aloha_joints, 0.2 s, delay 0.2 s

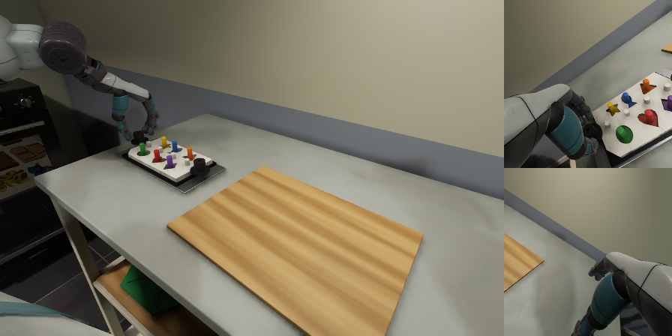R joints 10 66 83 126 80 -114 25, 383 -623 231, 1 0 -100, 94 -34 0, 119, tips 21 -14 152, 30 130 154, 6 130 155. L joints 143 60 -103 114 75 -58 40, 754 222 58, 0 1 -100, -94 34 0, 38, tips 21 -28 153, 34 -87 155, 9 -86 154. Torso joints 278. Camera 175 -281 362, 83 24 -51, 29 -96 3
[2.495, 1.055, -1.806, 1.995, 1.310, -1.007, 0.693, 0.32, 0.021, -0.028, 0.153, 0.034, -0.087, 0.155, 0.009, -0.086, 0.154, 0.180, 1.159, 1.450, 2.198, 1.393, -1.997, 0.435, 1.00, 0.021, -0.014, 0.152, 0.030, 0.130, 0.154, 0.006, 0.130, 0.155, 0.278]

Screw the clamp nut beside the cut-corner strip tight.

[2.464, 1.076, -1.772, 1.946, 1.502, -0.934, 0.316, 0.28, 0.022, -0.031, 0.153, 0.034, -0.084, 0.155, 0.009, -0.085, 0.154, 0.180, 1.160, 1.450, 2.198, 1.393, -1.997, 0.436, 1.00, 0.021, -0.014, 0.152, 0.030, 0.130, 0.154, 0.006, 0.130, 0.155, 0.278]
